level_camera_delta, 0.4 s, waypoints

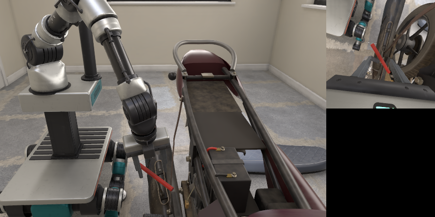R -34 535 655, 9 95 28, 97 -15 19, 68. Camera 1145, 0 43 90, 100 0 0

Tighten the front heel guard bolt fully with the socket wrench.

R507533506500500500460
